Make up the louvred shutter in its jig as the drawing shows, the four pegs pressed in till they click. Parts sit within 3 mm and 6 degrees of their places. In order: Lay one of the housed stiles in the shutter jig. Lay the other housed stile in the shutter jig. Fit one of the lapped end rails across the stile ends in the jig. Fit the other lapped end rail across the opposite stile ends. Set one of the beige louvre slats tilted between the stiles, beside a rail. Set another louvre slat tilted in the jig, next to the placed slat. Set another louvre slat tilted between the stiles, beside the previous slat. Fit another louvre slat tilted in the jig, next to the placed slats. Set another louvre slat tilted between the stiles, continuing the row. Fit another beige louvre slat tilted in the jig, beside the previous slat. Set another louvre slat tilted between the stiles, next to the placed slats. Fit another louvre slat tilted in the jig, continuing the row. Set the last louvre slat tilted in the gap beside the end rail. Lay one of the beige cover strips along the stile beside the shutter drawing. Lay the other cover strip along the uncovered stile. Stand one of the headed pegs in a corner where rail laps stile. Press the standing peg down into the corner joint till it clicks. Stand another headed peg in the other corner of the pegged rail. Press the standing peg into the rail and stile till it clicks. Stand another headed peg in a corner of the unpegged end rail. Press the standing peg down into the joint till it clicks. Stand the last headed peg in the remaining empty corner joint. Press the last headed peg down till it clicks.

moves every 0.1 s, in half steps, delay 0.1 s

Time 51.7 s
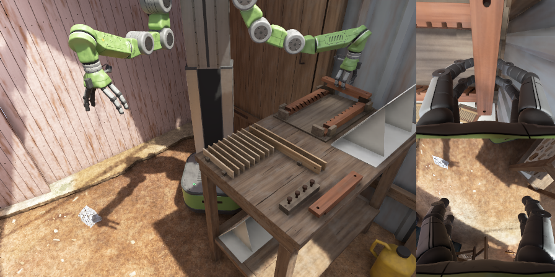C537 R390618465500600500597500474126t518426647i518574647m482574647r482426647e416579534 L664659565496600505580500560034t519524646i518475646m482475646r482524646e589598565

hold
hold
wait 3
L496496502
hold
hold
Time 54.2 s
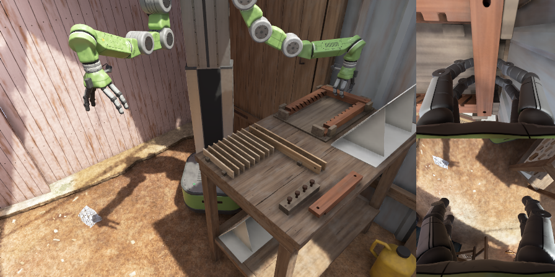C537 R390618465500600500597500474126t518426647i518574647m482574647r482426647e416579534 L665672565500600500580500560034t519524646i518475646m482475646r482524646e588602566

L497502503
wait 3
Lt500485495i500522493m500523492r500478492
Lt500499500i500501500m500501500r500499500
Lt500501500i500499500m500499500r500501500
Lt500501500i500499500m500499500r500501500
Lt500501500i500499500m500499500r500501500
L499494501t500502500i500498500m500498500r500502500
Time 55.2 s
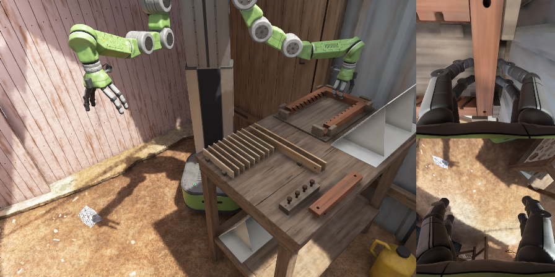C537 R390618465500600500597500474126t518426647i518574647m482574647r482426647e416579534 L665673565500600500580500560039t519527646i518472646m482472646r482527646e588603566

L499472501t500508500i500493500m500493500r500507500
L498444496500504500500t500508500r500507500
L495420473500516500500t500505500
L490408447499528501500
L486410421499542501500
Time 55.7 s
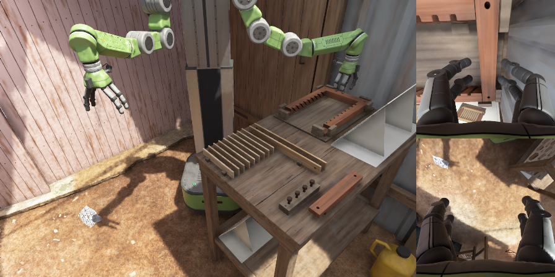C537 R390618466500600500597500474126t518426647i518574647m482574647r482426647e416579534 L664658560501600500586499551053t519534646i518466646m482466646r482534646e586600563

L484416403499552501500
L484420394500556503500
L484422392500556503500
L483420393500556500500
L483422396500556500500
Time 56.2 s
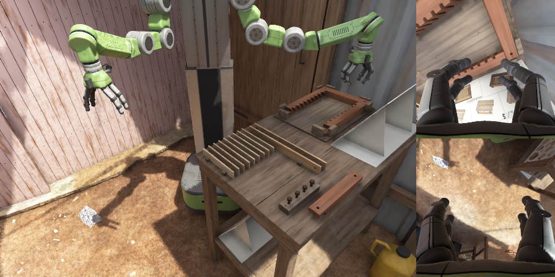C537 R390618465500600500597500474126t518426647i518574647m482574647r482426647e416579534 L660637532501600500600499503053t519534646i518466646m482466646r482534646e587590551

L483424401499554501500
L485430411499548501500
L490446432499536501500
L493464455499524501500
L495482479499512501500
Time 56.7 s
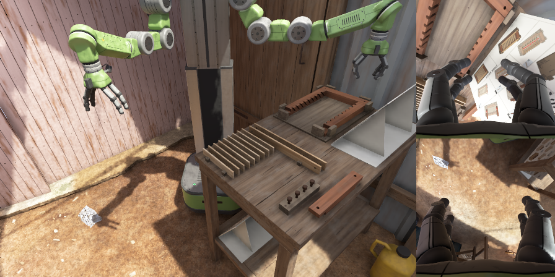C537 R390618465500600500597500474126t518426647i518574647m482574647r482426647e416579534 L657621510500600500594501465053t519534646i518466646m482466646r482534646e589578541

hold
L497498503499500499500
hold
hold
B500500499
